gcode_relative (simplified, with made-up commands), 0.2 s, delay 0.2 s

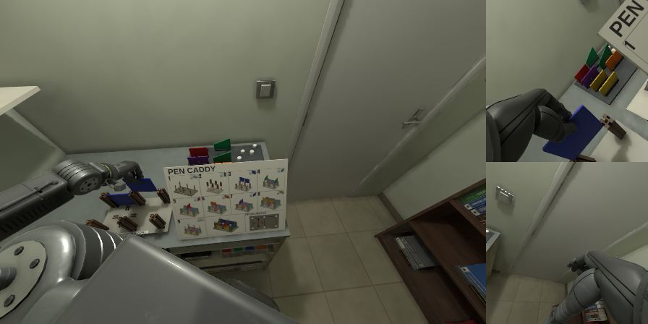R 525 -265 563, 0 0 -100, 100 0 0, 81, tips 13 -10 103, 18 89 104, 3 90 105, -11 90 102, -24 88 86. L 291 514 190, 8 4 -100, -96 -27 -9, 0, tips 14 -33 104, 18 -44 106, 3 -43 105, -11 -40 102, -22 -40 91. Base. Head 23 49. Camera 124 31 679, 61 26 -75, 39 -92 0

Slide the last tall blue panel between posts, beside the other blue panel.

T2 G91 G1 X-1.5 Y2.3 Z-3.5 A-2.3 B-0.9 C0.0 S0.0
T2 M100 (index) 0.5 0.9 -0.9
T2 M100 (ring) -0.9 -1.9 0.7
